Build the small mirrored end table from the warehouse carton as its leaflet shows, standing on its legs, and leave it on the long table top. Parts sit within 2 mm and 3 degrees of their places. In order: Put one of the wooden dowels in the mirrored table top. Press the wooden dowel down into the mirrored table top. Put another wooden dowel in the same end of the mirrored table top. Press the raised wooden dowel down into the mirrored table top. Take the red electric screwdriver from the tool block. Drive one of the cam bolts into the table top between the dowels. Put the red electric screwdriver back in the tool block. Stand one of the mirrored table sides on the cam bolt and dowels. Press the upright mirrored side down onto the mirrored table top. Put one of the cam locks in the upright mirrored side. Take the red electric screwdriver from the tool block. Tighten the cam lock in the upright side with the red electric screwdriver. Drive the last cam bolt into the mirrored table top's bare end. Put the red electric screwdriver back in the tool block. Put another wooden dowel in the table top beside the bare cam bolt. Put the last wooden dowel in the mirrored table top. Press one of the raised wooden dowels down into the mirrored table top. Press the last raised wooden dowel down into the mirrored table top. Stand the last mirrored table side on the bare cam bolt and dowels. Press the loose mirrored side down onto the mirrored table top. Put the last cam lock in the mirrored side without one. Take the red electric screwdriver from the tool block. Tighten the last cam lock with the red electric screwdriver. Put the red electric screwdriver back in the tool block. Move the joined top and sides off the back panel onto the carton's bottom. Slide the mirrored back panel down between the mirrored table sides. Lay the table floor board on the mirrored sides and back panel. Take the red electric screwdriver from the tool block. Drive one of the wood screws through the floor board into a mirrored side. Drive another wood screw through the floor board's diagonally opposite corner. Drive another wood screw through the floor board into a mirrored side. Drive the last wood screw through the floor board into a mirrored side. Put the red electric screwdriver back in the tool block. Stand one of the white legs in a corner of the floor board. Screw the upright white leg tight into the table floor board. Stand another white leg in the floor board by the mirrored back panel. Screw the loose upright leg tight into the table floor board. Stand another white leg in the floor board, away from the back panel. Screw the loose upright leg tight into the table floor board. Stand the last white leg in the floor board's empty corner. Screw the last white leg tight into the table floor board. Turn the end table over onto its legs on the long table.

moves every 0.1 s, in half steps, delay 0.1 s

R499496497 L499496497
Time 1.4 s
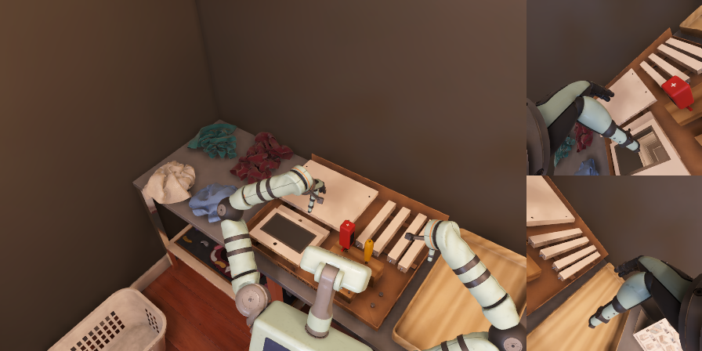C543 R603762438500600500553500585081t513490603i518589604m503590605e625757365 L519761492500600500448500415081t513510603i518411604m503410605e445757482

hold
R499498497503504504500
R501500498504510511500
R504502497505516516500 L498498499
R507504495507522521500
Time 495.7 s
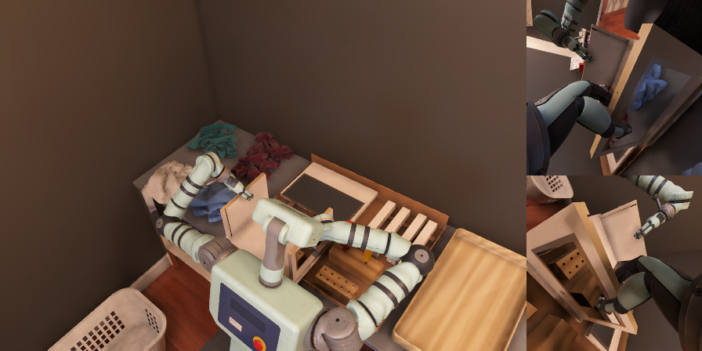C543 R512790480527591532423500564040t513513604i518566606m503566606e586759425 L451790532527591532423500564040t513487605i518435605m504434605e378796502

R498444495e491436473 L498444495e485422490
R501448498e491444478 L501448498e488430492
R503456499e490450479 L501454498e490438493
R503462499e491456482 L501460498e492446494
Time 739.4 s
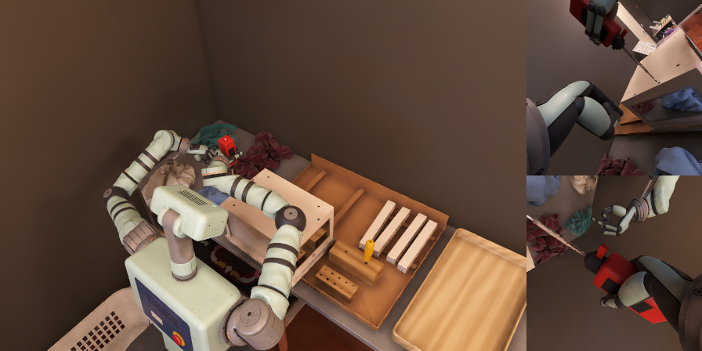C543 R451735533569527567430499571013t510520606i519551600m504540597e497730444 L423766553547588496412547508000t518463567i515460604m505463562e338761507

hold
hold
hold
R502494492
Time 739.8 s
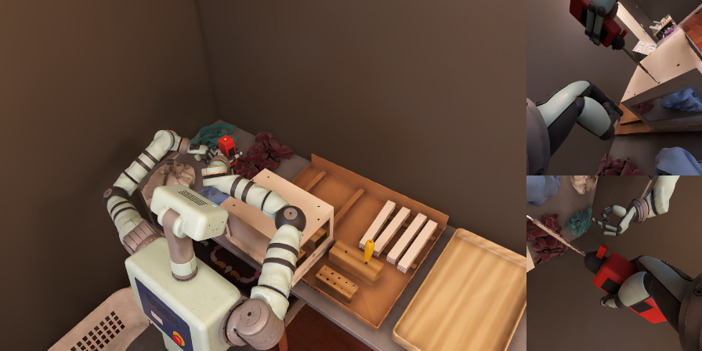C543 R451735533569527567430499571013t510520606i519551600m504540597e497730444 L423766553547588496412547508000t518463567i515460604m505463562e338761507

hold
hold
hold
R500498496
R501498494
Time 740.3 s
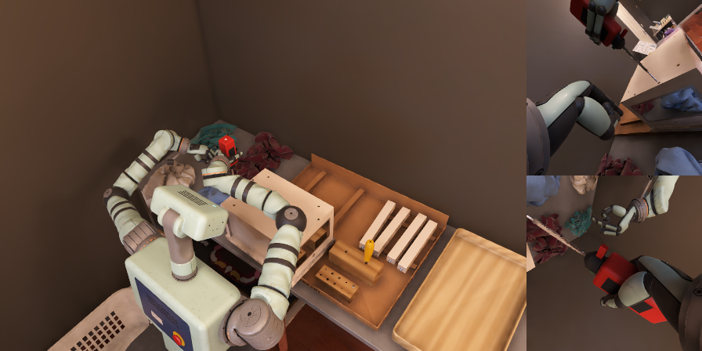C543 R452735532569527567430499571013t510520606i519551600m504540597e497730443 L423766553547588496412547508000t518463567i515460604m505463562e338761507

hold
R501496494
hold
hold
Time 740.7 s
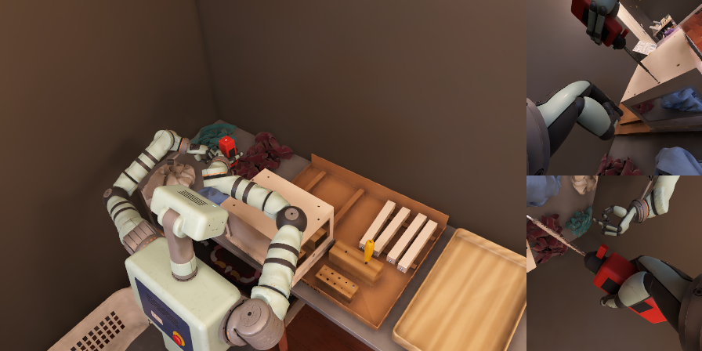C543 R452735532569527567430499571013t510520606i519551600m504540597e497730443 L423766553547588496412547508000t518463567i515460604m505463562e338761507

hold
R499496497
R499500497
R500502496
R500504496
R500508496
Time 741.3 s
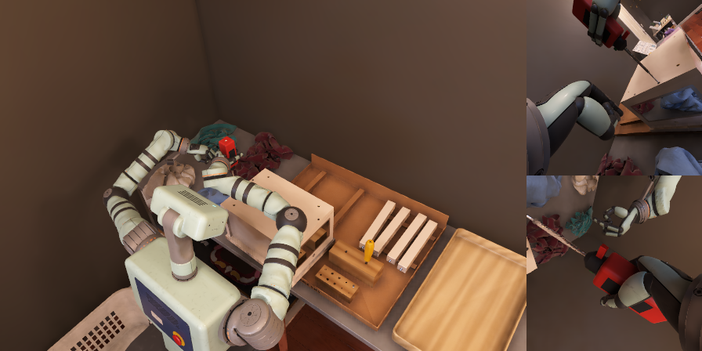C543 R452736532569527567430499571013t510520606i519551600m504540597e497731443 L423766553547588496412547508000t518463567i515460604m505463562e338761507

R498512495
R500512496
R500510496
R500506496
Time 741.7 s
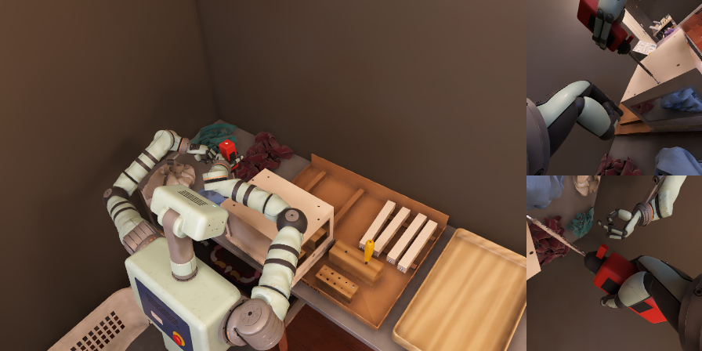C543 R452740532569527567430499571013t510520606i519551600m504540597e497733444 L423766553547588496412547508000t518463567i515460604m505463562e338761507

R500504496
hold
hold
hold
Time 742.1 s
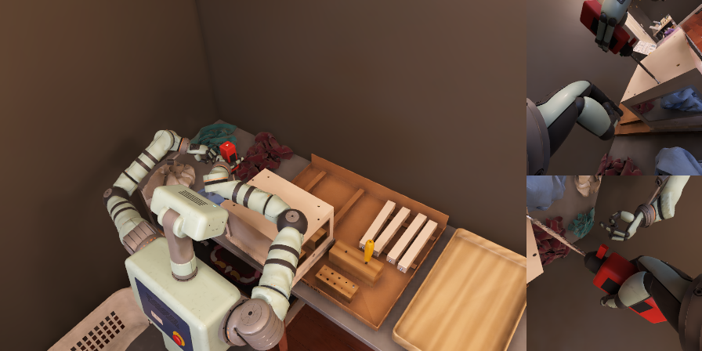C543 R452741532569527567430499571013t510520606i519551600m504540597e498734444 L423766553547588496412547508000t518463567i515460604m505463562e338761507

hold
hold
R500500496
R500510496
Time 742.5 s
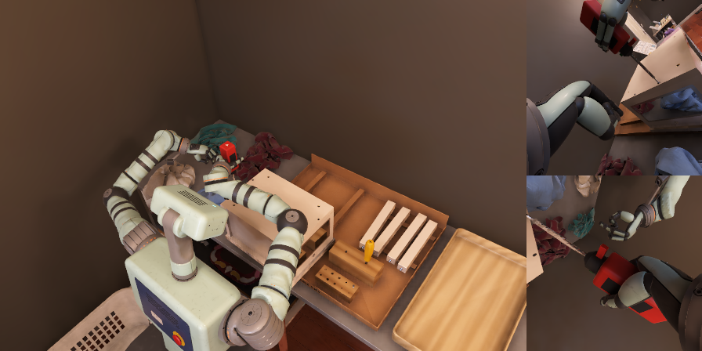C543 R452741532569527567430499571013t510520606i519551600m504540597e498734444 L423766553547588496412547508000t518463567i515460604m505463562e338761507

R500518496
R501520498
hold
R503520504
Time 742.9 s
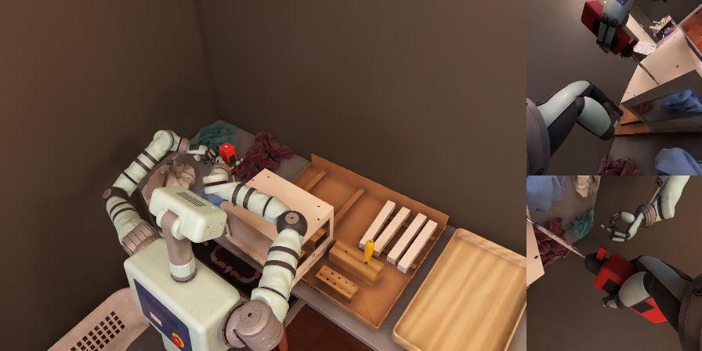C543 R451742531568528567430498571013t508520606i518551600m504540597e498735444 L423765552547588496412547509000t518463567i515460604m505463562e338761507

hold
R502520501
R502520501
hold
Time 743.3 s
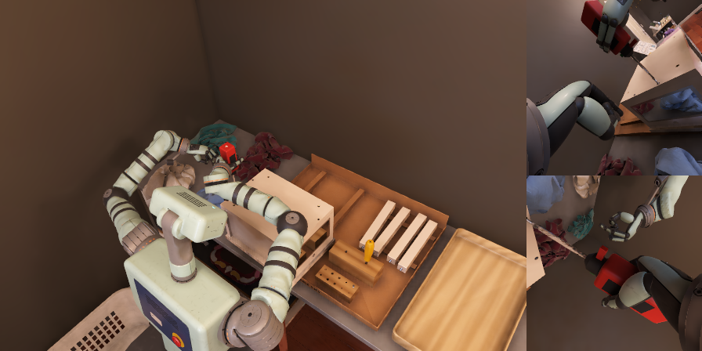C543 R451742531568529567430498571013t508520605i518551600m504540597e498735444 L423766553547588496412547508000t518463567i515460604m505463562e339762507

hold
hold
R502518501
hold
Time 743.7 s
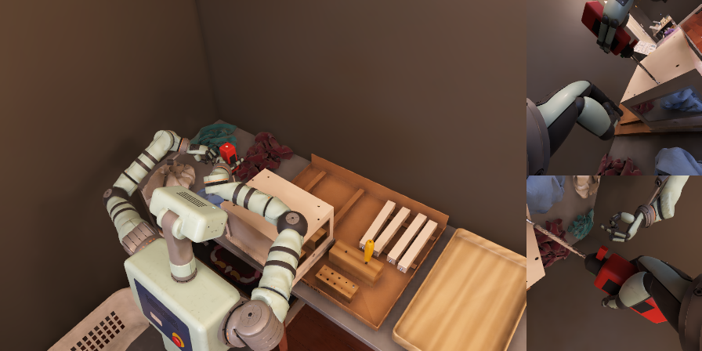C543 R451743532568529568430498571013t508520605i518551600m504540597e498736444 L423766553547588496412547508000t518463567i515460604m505463562e339762507

R500518500
hold
R503518499
R503518499
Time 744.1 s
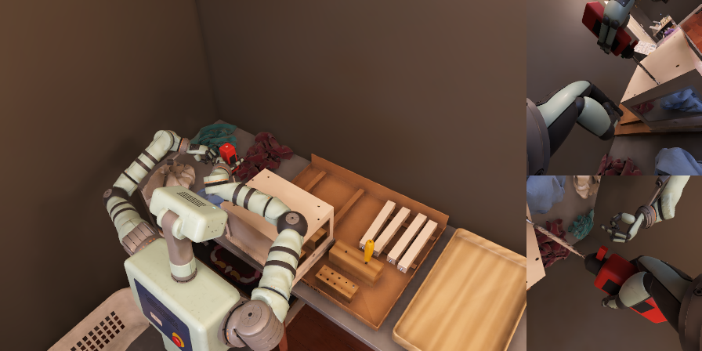C543 R451743532568529568430498571013t508520606i518551600m504540597e498736444 L423766553547588496412547508000t518463567i515460604m505463562e339762507

R502520501
hold
hold
R502520501
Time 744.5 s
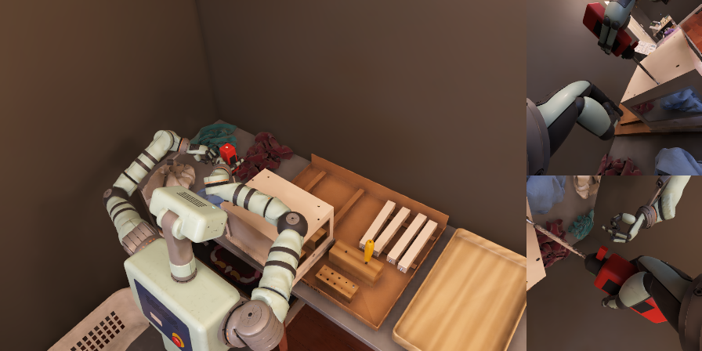C543 R451743532568529568430498571013t508520605i518551600m504540597e498736444 L423766553547588496412547508000t518463567i515460604m505463562e339762507

hold
hold
R503520499
hold
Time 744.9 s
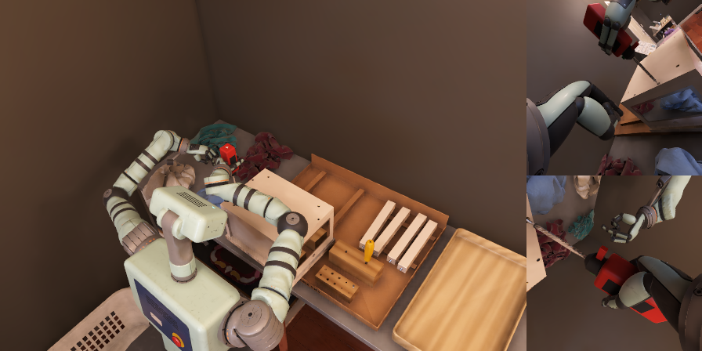C543 R451744532568529568430498571013t508520605i518551600m504540597e498736444 L423766553547588496412547508000t518463567i515460604m505463562e339762507

hold
R502520501
hold
hold
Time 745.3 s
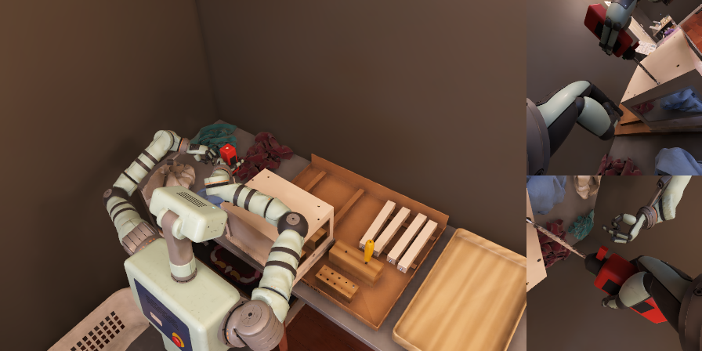C543 R451744531567529568430498571013t508520605i518551600m504540597e498737444 L423766553547588496412547508000t518463567i515460604m505463562e339762507

R502520501
hold
hold
R502520501
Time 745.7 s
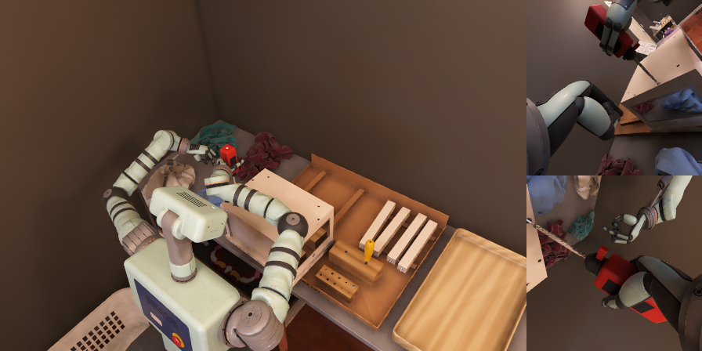C543 R451745532567529568429498571013t508520605i518551600m504540597e498737444 L423766553547588496412547508000t518463567i515460604m505463562e339762507

hold
hold
R503520499
hold
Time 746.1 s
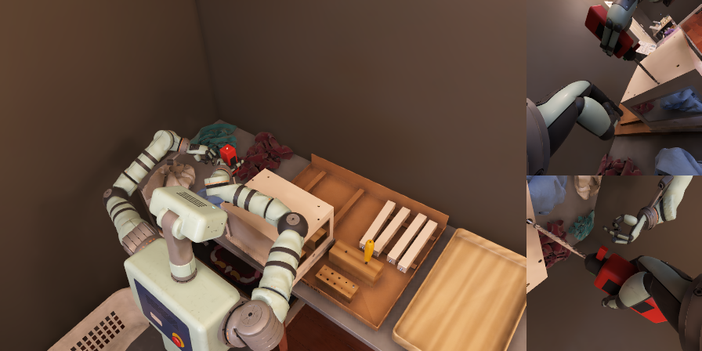C543 R451745532567529568429498571013t507520605i518551600m504540597e498737444 L423766553547588496412547508000t518463567i515460604m505463562e339762507

hold
R502520501
hold
hold
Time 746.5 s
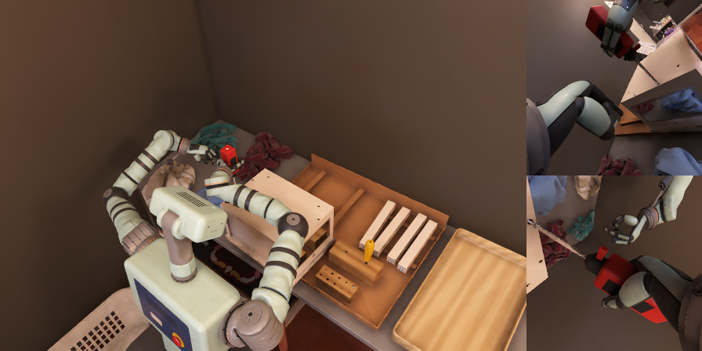C543 R451745532567529568429498571013t508520605i518551600m504540597e498737444 L423766553547588496412547508000t518463567i515460604m505463562e339762507

R502520501
hold
hold
R503520499
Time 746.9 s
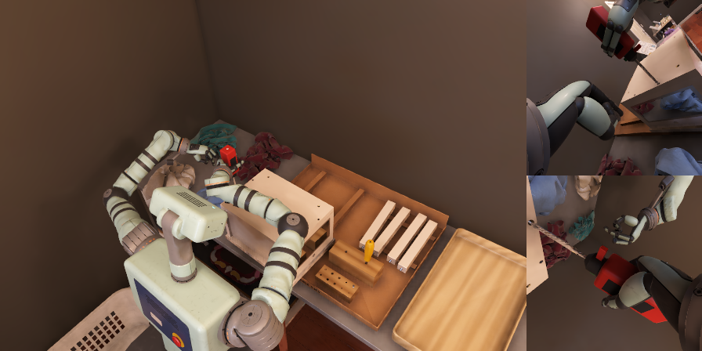C543 R451746532567529568429498571013t507520605i518551600m504540597e498737444 L423766553547588496412547508000t518463567i515460604m505463562e339762507

hold
hold
R502520501
hold
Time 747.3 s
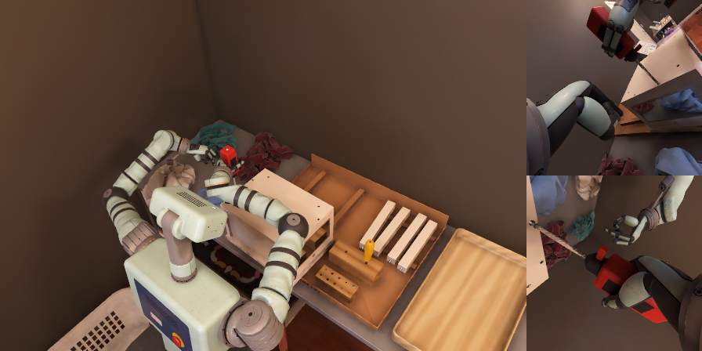C543 R451746532567529568429498571013t508520605i518551600m504540597e499738444 L423766553547588496412547508000t518463567i515460604m505463562e339762507

hold
R503520499
hold
R502520501
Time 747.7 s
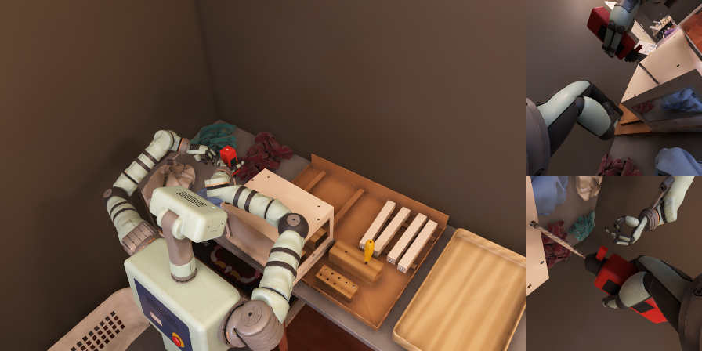C543 R451746531567529568429498571013t507520605i518551600m504540597e499738444 L423766553547588496412547508000t518463567i515460604m505463562e339762507

R502520501
hold
R503520499
hold
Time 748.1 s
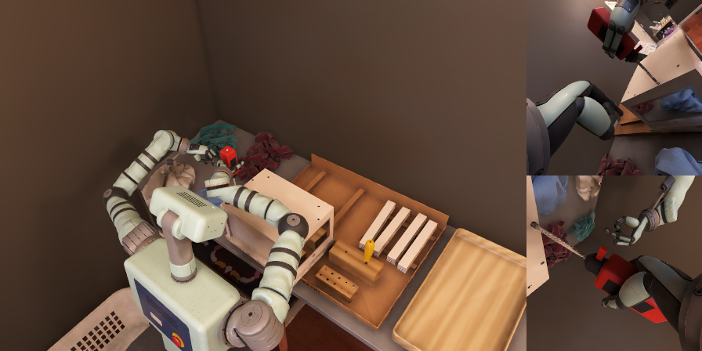C543 R451746531567529568429498570013t507520605i518551600m504540597e498738444 L423766553547588496412547508000t518463567i515460604m505463562e339762507

R502520501
R502520501
hold
R502522501
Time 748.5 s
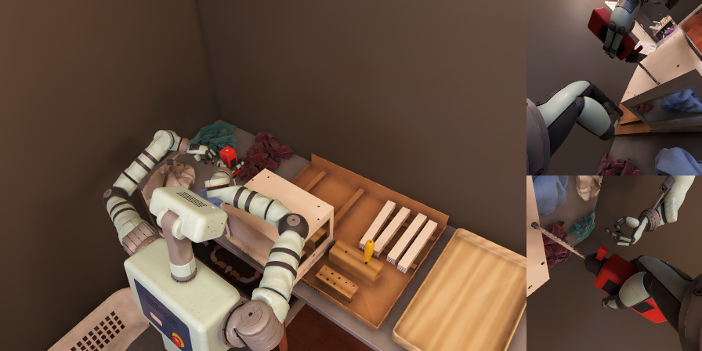C543 R451747531567529569429498570013t507520605i518551600m504540597e499738444 L423766553547588496412547508000t518463567i515460604m505463562e339762507

hold
hold
hold
hold
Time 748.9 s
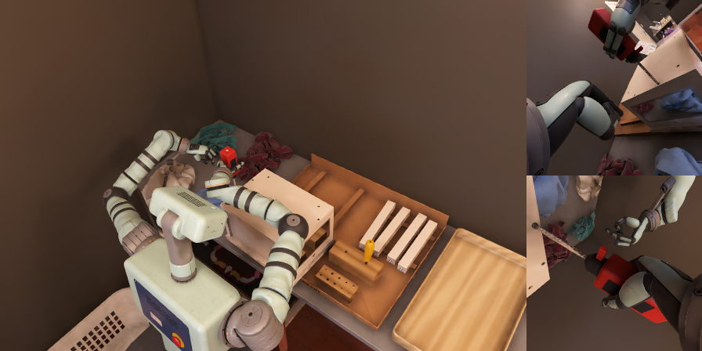C543 R451747531567529568429498570013t507520605i518551600m504540597e499738444 L423766553547588496412547508000t518463567i515460604m505463562e339762507

R504520500
R503520499
hold
R502520501
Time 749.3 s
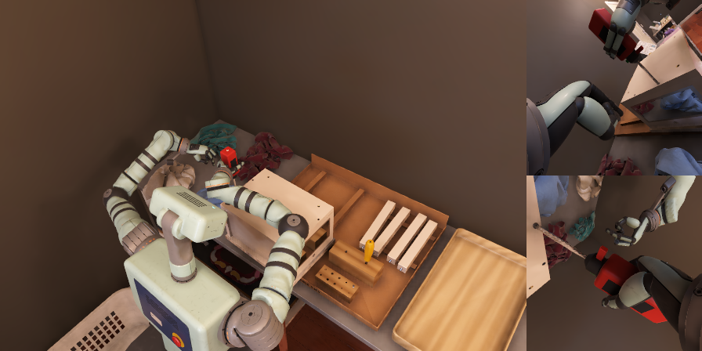C543 R451747531567529569429498570013t507520605i518551600m504540597e499738444 L423766553547588496412547508000t518463567i515460604m505463562e339762507

hold
hold
R503520499
hold
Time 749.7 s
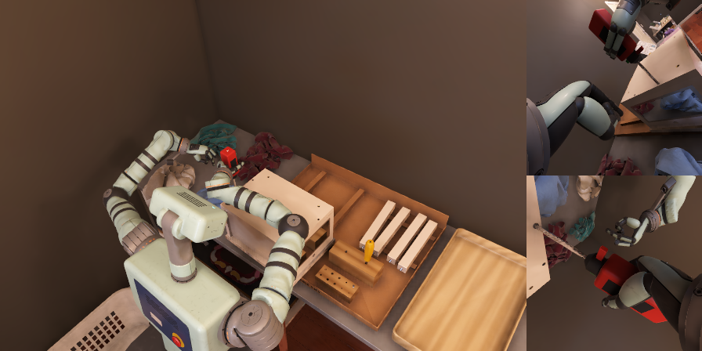C543 R451747531567529569429498570013t507520605i518551600m504540597e499739444 L423766553547588496412547508000t518463567i515460604m505463562e339762507

hold
hold
R504510502
R502500501
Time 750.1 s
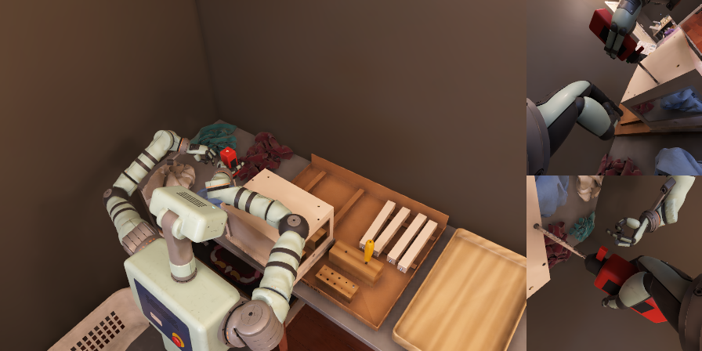C543 R451747531567529569429498570013t507520605i518551600m504540597e499739444 L423766553547588496412547508000t518463567i515460604m505463562e339762507

R500484500
R499470497
R499458493
R497460492
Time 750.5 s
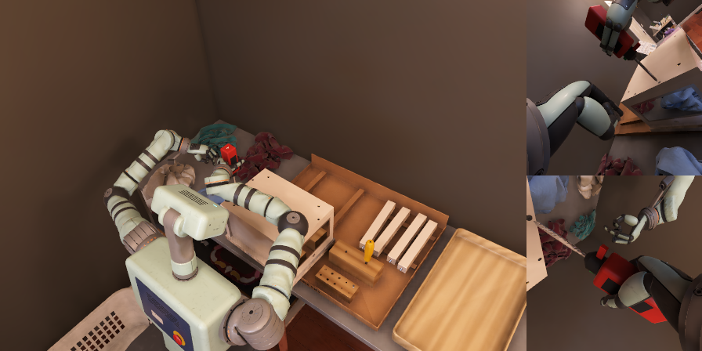C543 R452742532568528568430499571013t510520606i519551600m504540597e498736444 L423766553547588496412547508000t518463567i515460604m505463562e338761507

R499476493
hold
hold
hold
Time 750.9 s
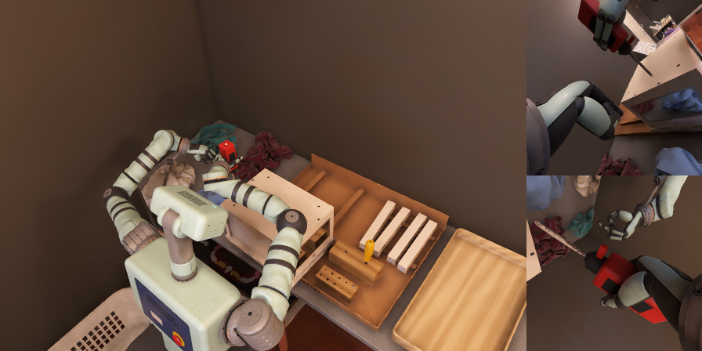C543 R451740532569527567430499571013t510520606i519551600m504540597e497734444 L423766553547588496412547508000t518463567i515460604m505463562e338761507

hold
hold
R508484488
R521472479
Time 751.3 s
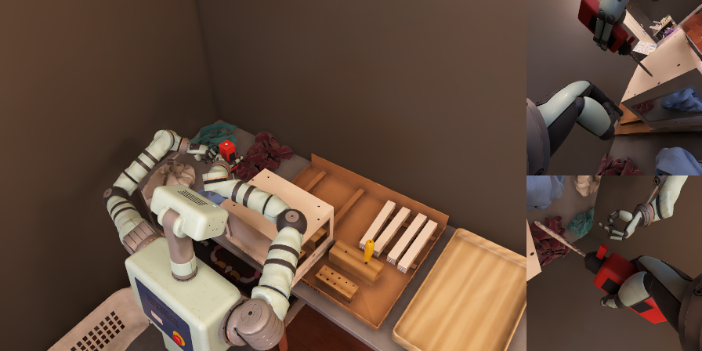C543 R451740532569527567430499571013t510520606i519551600m504540597e497734444 L423766553547588496412547508000t518463567i515460604m505463562e338761507

R540458469
R555450456e557474470
R568448444
R575454439499500502500
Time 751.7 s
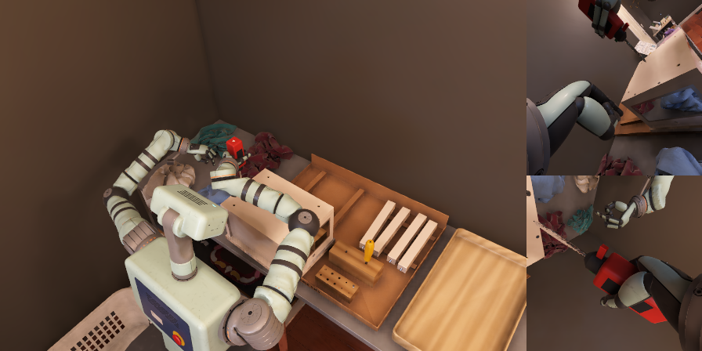C543 R461731525568527568430499571013t510520606i519551600m504540597e506730440 L423766553547588496412547508000t518463567i515460604m505463562e338761507

R580466437
R583480436
R584492434498500499500
R584500434
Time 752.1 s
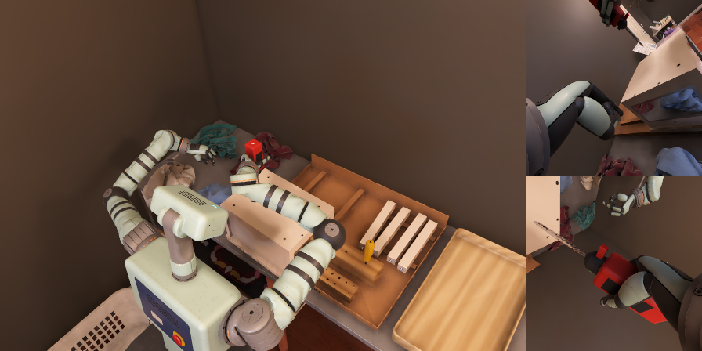C543 R479725511568527569429499570013t510520606i519551600m504540597e523729428 L423766553547588496412547508000t518463567i515460604m505463562e338761507

R585508433
R585516433
R584522434499500502500
R583528436
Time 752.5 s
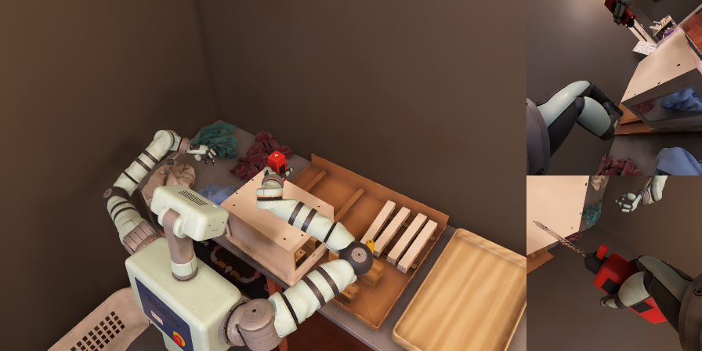C543 R499729495567527569428499570013t510520606i519551600m504540597e542735406 L423766553547588496412547508000t518463567i515460604m505463562e338761507

R580534437e543524396
R579536439
R579542439
R577546440
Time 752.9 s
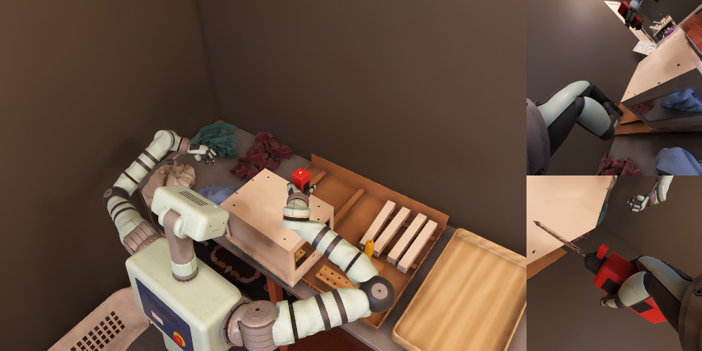C543 R515736484567527569428499570013t510520606i519551600m504540597e548739388 L423766553547588496412547508000t518463567i515460604m505463562e338762507

R574552441
R571554442
R568560444
R565564450497498501500
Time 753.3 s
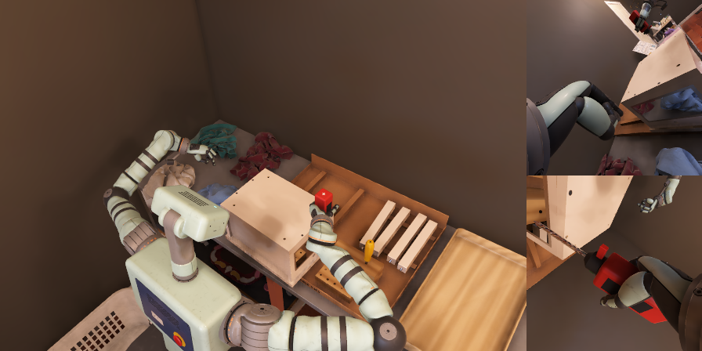C543 R532750470567527569428499570013t510520606i519551600m504540597e549744358 L423766553547588496412547508000t518463567i515460604m505463562e338762507

R562568452
R559574453
R555578456
R549578460
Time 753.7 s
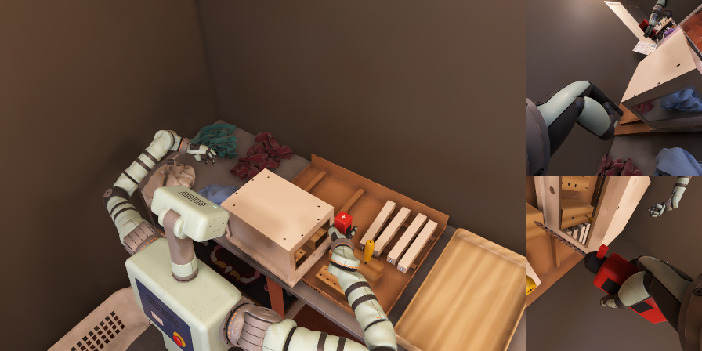C543 R544765462566528570428500569013t510520606i519551600m504540597e545745345 L423766553547588496412547508000t518463567i515460604m505463562e338762507

R542578465
R535574470
R521562479
R510548489
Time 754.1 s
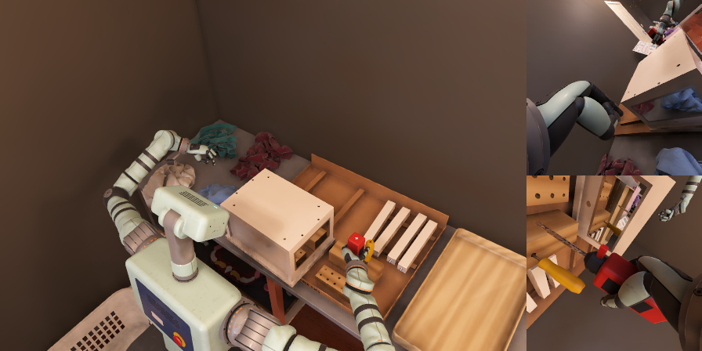C543 R553782455566528570427500569013t510520606i519551600m504540597e542754337 L423766553547588496412547508000t518463567i515460604m505463562e338762507

R503530495
R499516497
R497504496500500500500
hold
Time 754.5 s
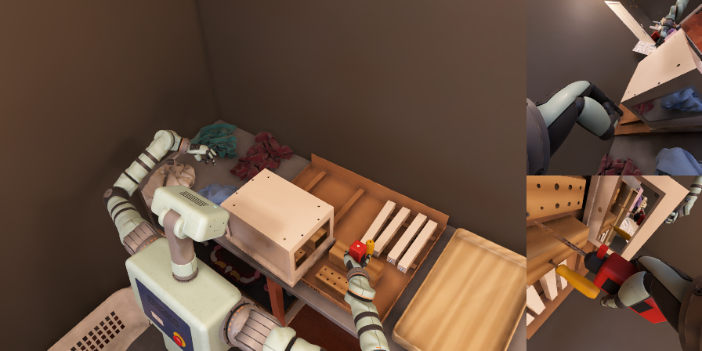C543 R554789454566528569428500569013t510520606i519551600m504540597e540761337 L423766553547588496412547508000t518463567i515460604m505463562e338762507

hold
R498496499
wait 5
R496496498
hold
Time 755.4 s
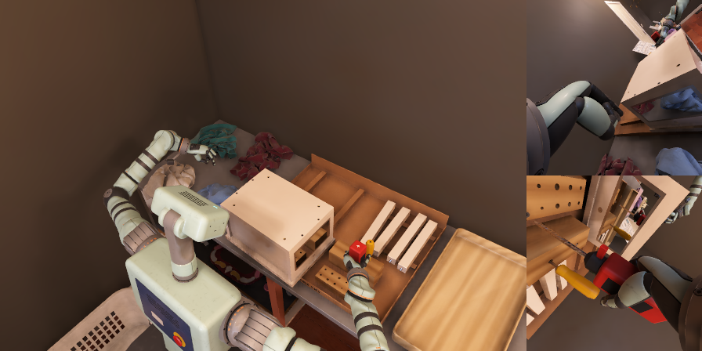C543 R554789455566528570428500569013t510520606i519551600m504540597e540761337 L423766553547588496412547508000t518463567i515460604m505463562e338762507

hold
hold
R498500499
R498504499
R496506498
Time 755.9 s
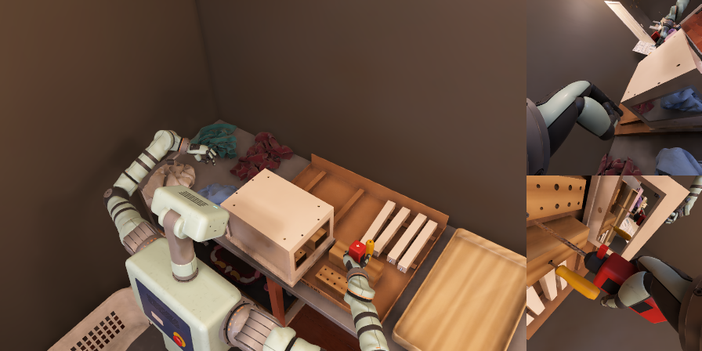C543 R554789455566528570428500569013t510520606i519551600m504540597e540762337 L423766553547588496412547508000t518463567i515460604m505463562e338762507

R496506498
R499504497
R499504497
R497504496
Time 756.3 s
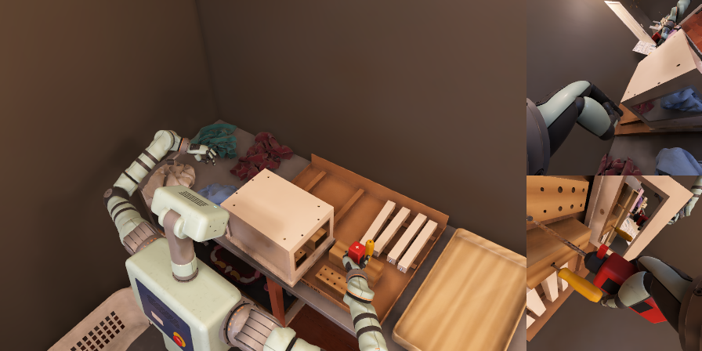C543 R554791455566528570428500569013t510520606i519551600m504540597e540764337 L423766553547588496412547508000t518463567i515460604m505463562e338762507

R497504496
R499502497
R499502497
hold
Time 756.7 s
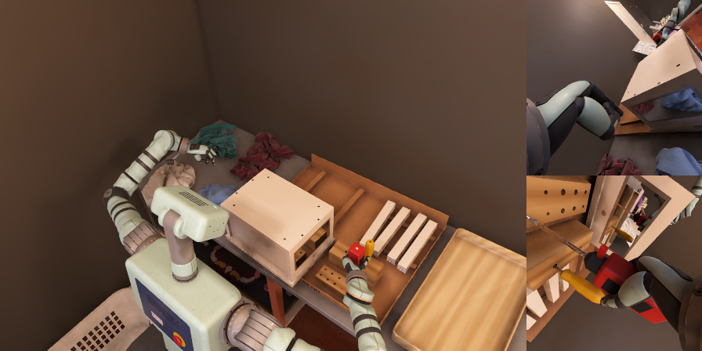C543 R554793455566528570428500569013t510520606i519551600m504540597e540765337 L423766553547588496412547508000t518463567i515460604m505463562e338762507

hold
hold
hold
hold
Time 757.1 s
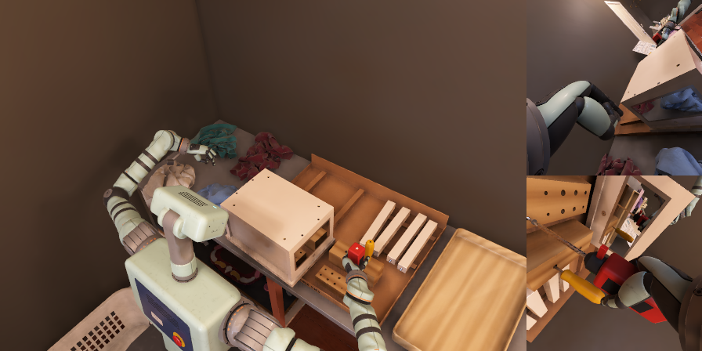C543 R554793455566528569428500569013t510520606i519551600m504540597e540764337 L423766553547588496412547508000t518463567i515460604m505463562e338762507

hold
hold
R499494497
R499488497
